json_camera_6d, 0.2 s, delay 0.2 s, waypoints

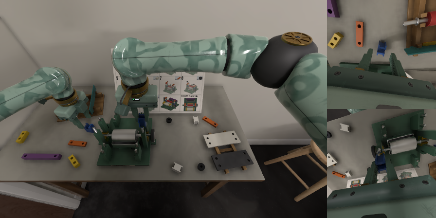R -72 28 456, 0 66 75, -100 0 0, 22. L -332 50 571, 0 66 75, 17 -74 65, 44. Base. Head 0 49. Camera 536, 0 -66 -75
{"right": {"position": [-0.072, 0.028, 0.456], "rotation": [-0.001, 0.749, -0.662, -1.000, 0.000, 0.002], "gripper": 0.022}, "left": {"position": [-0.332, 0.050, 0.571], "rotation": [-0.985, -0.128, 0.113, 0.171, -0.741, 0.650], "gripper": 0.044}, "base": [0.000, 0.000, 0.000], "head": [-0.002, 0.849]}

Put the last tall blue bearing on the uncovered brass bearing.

{"right": {"position": [-0.072, 0.032, 0.460], "rotation": [-0.001, 0.750, -0.661, -1.000, 0.000, 0.001], "gripper": 0.000}, "left": {"position": [-0.332, 0.050, 0.570], "rotation": [-0.986, -0.131, 0.108, 0.169, -0.741, 0.650], "gripper": 0.044}, "base": [0.000, 0.000, 0.000], "head": [-0.014, 0.851]}
